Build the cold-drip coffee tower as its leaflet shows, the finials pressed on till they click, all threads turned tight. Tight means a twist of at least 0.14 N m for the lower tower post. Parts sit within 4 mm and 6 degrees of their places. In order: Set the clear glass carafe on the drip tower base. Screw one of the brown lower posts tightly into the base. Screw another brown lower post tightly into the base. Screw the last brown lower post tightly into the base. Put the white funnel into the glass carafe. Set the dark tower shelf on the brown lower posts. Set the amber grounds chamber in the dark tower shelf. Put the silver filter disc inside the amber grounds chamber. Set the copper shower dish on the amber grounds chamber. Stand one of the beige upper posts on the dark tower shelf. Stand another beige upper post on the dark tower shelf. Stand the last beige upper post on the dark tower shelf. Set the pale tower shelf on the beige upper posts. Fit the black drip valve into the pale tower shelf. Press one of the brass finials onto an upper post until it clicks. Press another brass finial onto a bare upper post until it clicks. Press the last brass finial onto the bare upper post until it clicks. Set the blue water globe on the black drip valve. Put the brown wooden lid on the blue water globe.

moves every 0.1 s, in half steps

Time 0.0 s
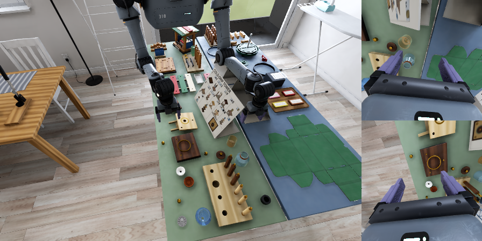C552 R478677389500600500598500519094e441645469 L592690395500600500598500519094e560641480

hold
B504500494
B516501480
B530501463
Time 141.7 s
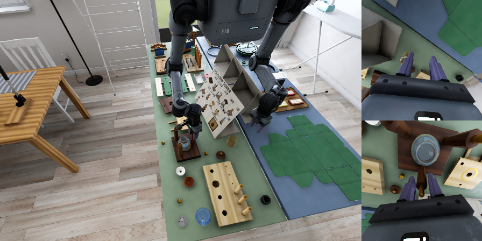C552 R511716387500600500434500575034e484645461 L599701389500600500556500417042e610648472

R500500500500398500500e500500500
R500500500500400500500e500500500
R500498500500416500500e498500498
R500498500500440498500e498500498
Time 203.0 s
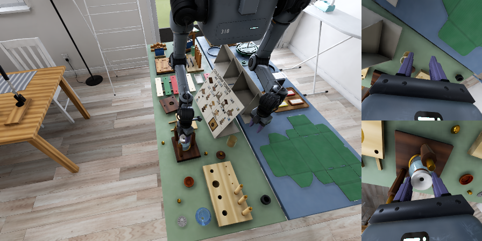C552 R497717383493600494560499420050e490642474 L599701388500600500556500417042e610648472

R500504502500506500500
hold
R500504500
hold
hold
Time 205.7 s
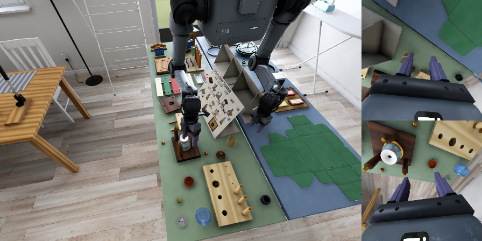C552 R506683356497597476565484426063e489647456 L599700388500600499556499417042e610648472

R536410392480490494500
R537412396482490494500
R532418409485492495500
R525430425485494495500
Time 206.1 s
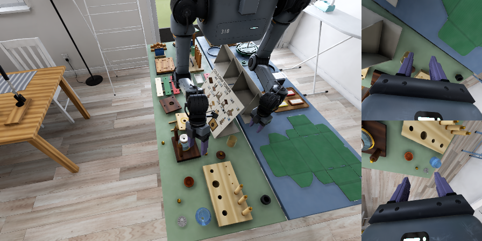C552 R513663334503593464569472434063e496648435 L599700388500600499556499417042e610648472

R518454449489494496500
R510476471493496497500
R503490487
hold
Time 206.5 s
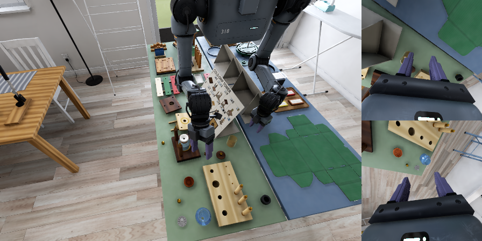C552 R516656326506591459571467438063e500648428 L599700388500600499556499417042e610648472

hold
R500500500
B498496495
B493489486
B488480476
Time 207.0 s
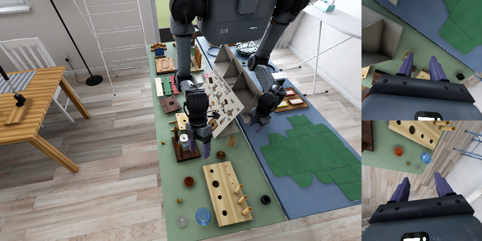C552 R511656327505591458569467436063e497648430 L596700388500600499555499416042e607648472

B483472467
B479466458
B475460451
B471455444
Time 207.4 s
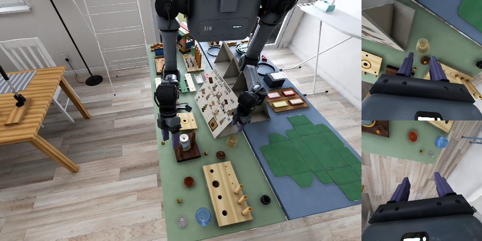C552 R479656341500591458561467428063e477648445 L570700391500600500544499410042e592648473

B468451438
B466448434
B464445432
B463444430
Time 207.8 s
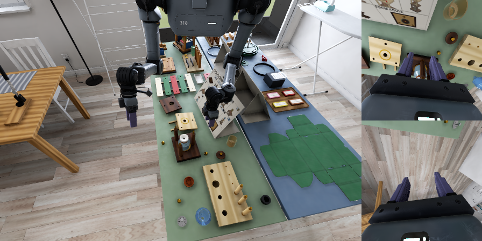C552 R430656371492591459545467417063e450648473 L529700402500600499525499403042e568648477

B463445430
B464446431
B465447434
B467450438
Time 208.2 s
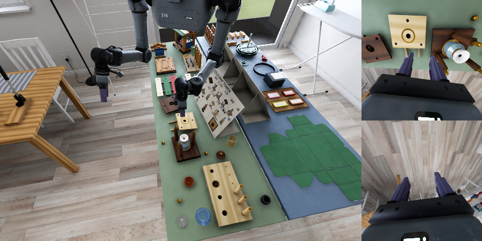C552 R387656414483591461527467410063e428648509 L490700422500600500503500400042e544648488

B470454443
B474460449
B478466456
B483472465
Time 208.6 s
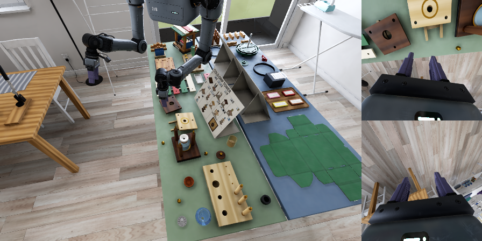C552 R361656451477591465512467406063e417648538 L464700443500600500487500401042e528648499

B488479474
B492486484
B497494493
hold
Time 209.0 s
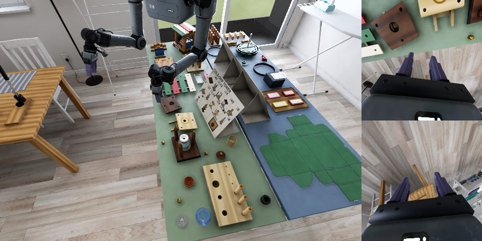C552 R353656465475591466506467406063e414648549 L456700452500600500482500402042e523648503

hold
hold
hold
hold
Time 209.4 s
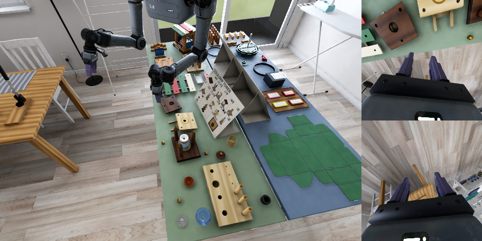C552 R353656464475591466506467406063e414648549 L456700451500600500482500402042e523648503

L509506508500492500539
L520516518500484500500
L537538534500470500500
L552560548500454500500
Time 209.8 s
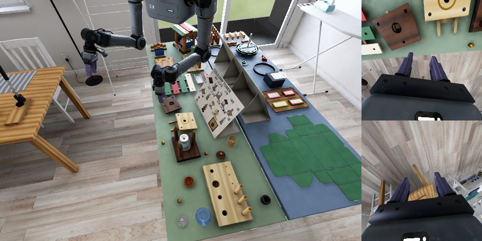C552 R353656465475591466506467406063e414648549 L461705455500600499495499400052e531648503

L563580558502446501500
L565590562502442501500
L555588550502452501500
L539582535502466501500
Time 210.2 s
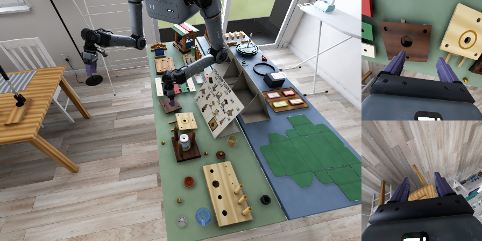C552 R353656465475591466506467406063e414648549 L474723467500600500535500406081e555644492

L521562519500482500500
L509538508
L502516501
hold
